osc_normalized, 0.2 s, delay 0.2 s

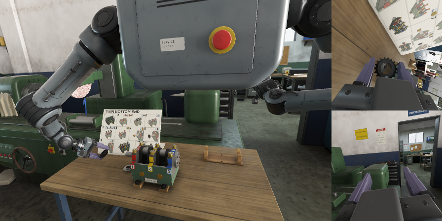R 535 -207 1276, 97 16 19, 14 -98 10, 80. L 261 548 903, 64 -48 -60, 32 -55 77, 56. Base. Camera -452 -54 1370, 92 29 -28, 29 -96 -5

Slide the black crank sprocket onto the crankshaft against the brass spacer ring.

[0.000, 0.000, 0.000, 0.000, 0.000, 0.000, -0.70, -0.006, -0.245, 0.034, -0.318, 0.157, 0.066, 0.01, 0.000, 0.000, 0.000]
